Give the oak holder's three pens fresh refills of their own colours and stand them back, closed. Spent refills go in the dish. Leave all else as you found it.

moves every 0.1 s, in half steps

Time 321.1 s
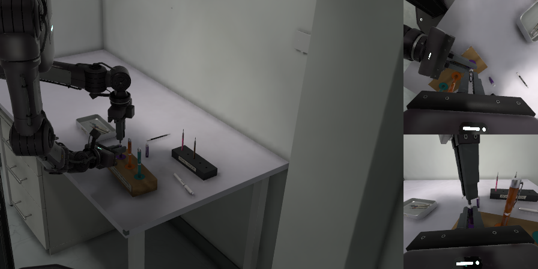C529 R447730638557521580581500442009e404661530 L445719636500600500522500598009e356657641

L499508497
L499508497
L498508499
L498510499
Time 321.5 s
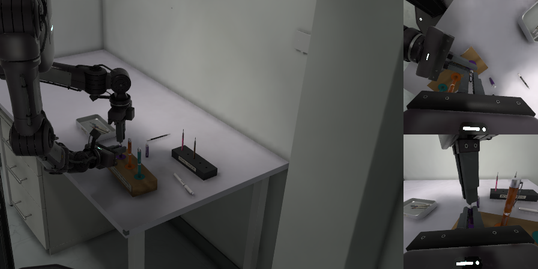C529 R447730638557521580581500442009e404661530 L445721636500600500521500598009e356657640

L499498497
hold
hold
L498500499
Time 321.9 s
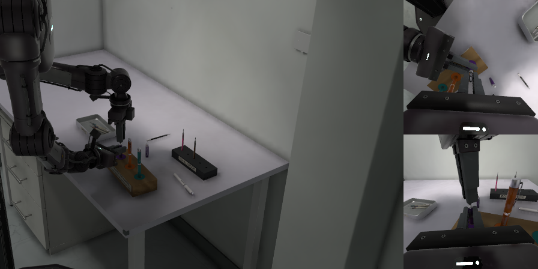C529 R447730638557521580581500442009e404661530 L445721635500600500522500598009e356657640

hold
hold
L494500498
L493500497
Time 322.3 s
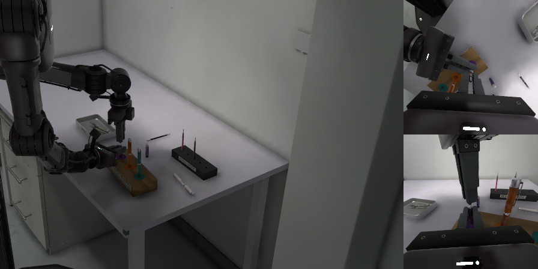C529 R447730638557521580581500442009e404661530 L445721635500600500522500598009e356657640

L500500496
L508500496
L504500501
L494500504
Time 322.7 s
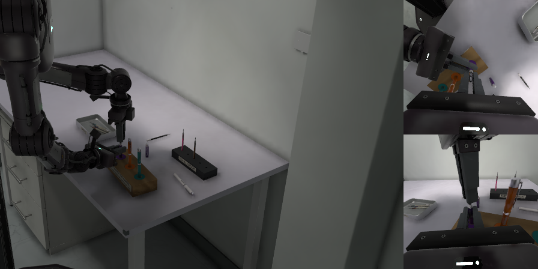C529 R447730638557521580581500442009e404661530 L446721636500600500522500598009e357657640

L494500498
L497500490
L500502494
L500504500
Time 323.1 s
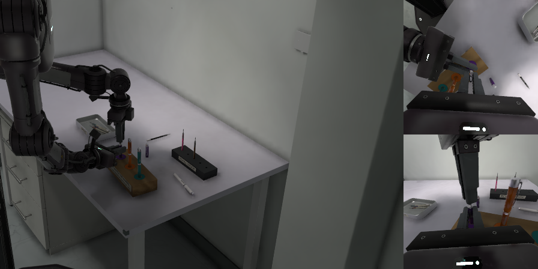C529 R447730638557520580581500442009e404661530 L445721635500600501522499598009e356657641

hold
hold
hold
L498500499
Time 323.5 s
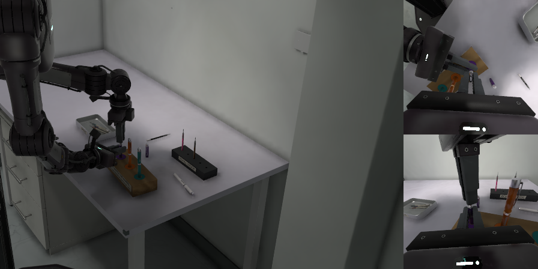C529 R447730638557521580581500442009e404661530 L445722636500600500522500598009e356657640

L498504499
L499506497
L499506497
L501506498
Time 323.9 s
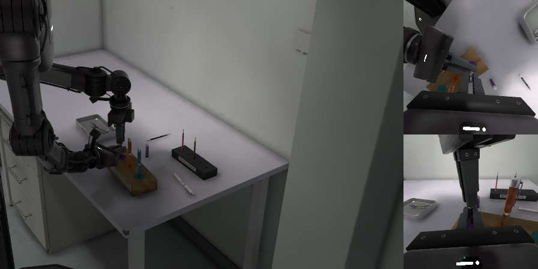C529 R447730638557521580581500442009e404661530 L445723635500600500522500598009e356657639

L500508500
L498498499
hold
hold
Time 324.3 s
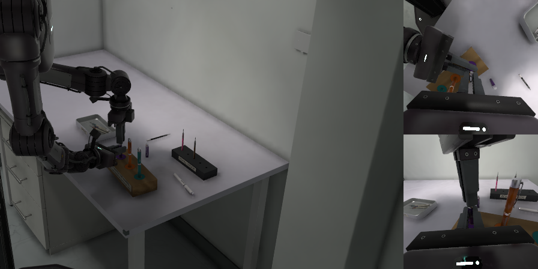C529 R447730638557521580581500442009e404661530 L445723636500600500522500598009e356657639

hold
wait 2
L499500502
L500500504
L497500497
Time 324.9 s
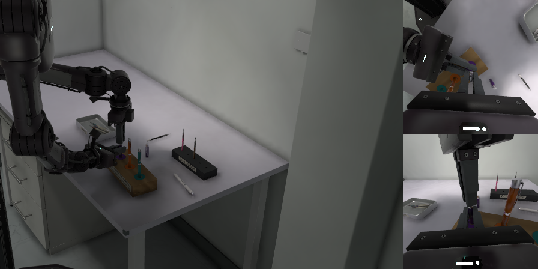C529 R447730638557521580581499442010e404661530 L445723636500600500522500598009e356657639

L495500492
L500500496
L506500500
L501500503
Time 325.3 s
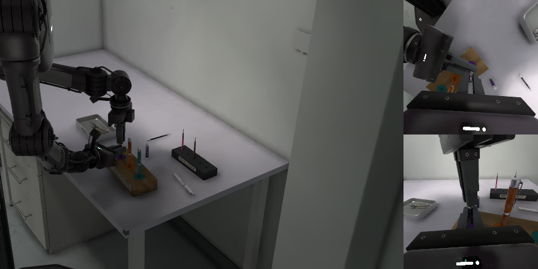C529 R447730638557521579581500442009e404661530 L445723636500600500522500598009e357657639

L494500500
L496500494
L501500492
L503500499
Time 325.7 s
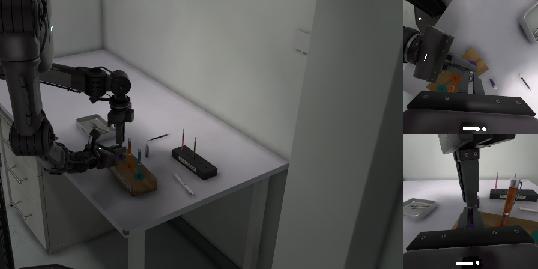C529 R447730638557521580581500442009e404661530 L445723635500600500521500598009e357657640

L500500506
L499502504
L499504497
L498506495
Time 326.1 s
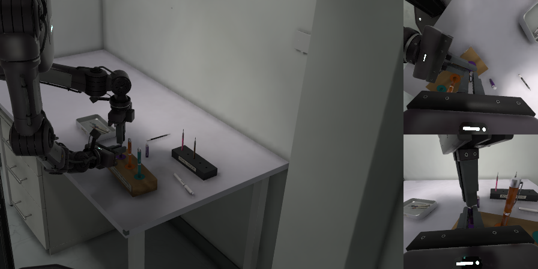C529 R447730638557521580581500442009e404661530 L445723636500600500522500598009e357657639

hold
hold
L498502493
L497500490
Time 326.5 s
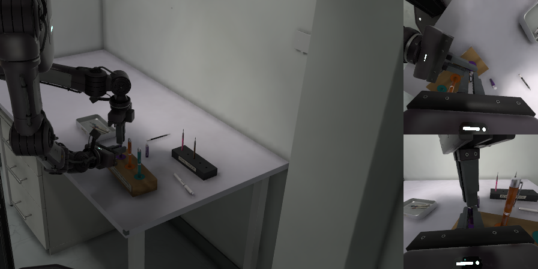C529 R447730638557520580581500442009e404661531 L445723635500600500521500598009e357657640

L501500498
L502500505
L495500502
L491500496
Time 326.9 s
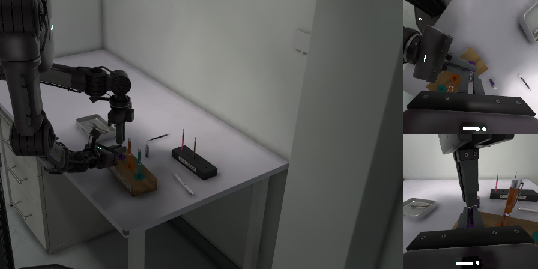C529 R447730638557521580581500442009e404661530 L445723636500600500522500598009e356657639

L498500495
L506500496
L502500501
L494500504
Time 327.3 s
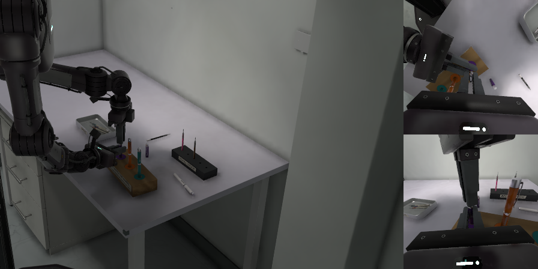C529 R447730638557521580581500442009e404661530 L445723636500600500522500598009e357657639

L494500498
L497502490
L500504494
L500506500
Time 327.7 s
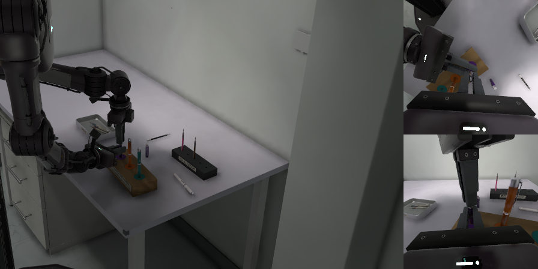C529 R447730638557521580581500442009e404661530 L445723635500600500522500598009e356657640

hold
hold
L499502504
L497500507
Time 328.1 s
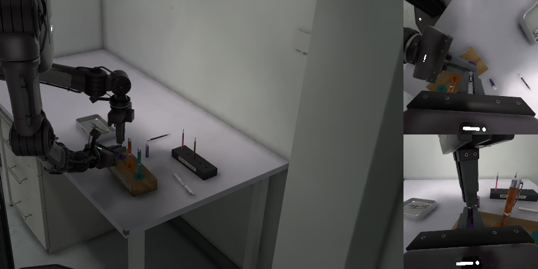C529 R447730638557521580581499442009e404661530 L445723636500600500522500598009e356657639

L494500498
L493498491
L500498494
L504500500
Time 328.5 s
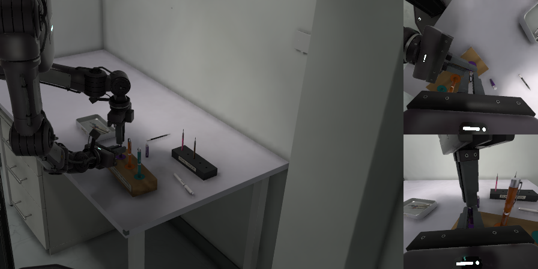C529 R447730638557521580581499442009e404661530 L445723636500600500522500598009e356657640

L499498502
L491498501
L494500493
L502500490
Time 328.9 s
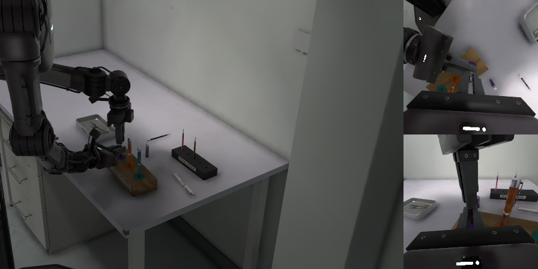C529 R447730638557521580581499442009e404661530 L445723635501600500521500598009e356657639

L503500499
L499500508
L499500504
L497502497
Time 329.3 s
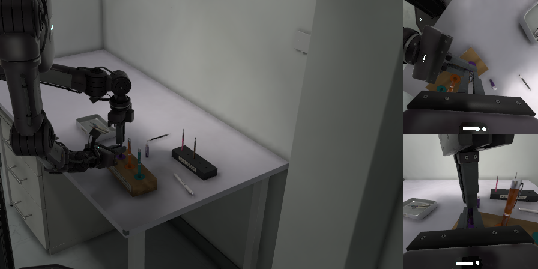C529 R447730638557521580581499442009e404661530 L445723636500600500522500598009e356657638

L498502495
hold
hold
L499500497500546500500
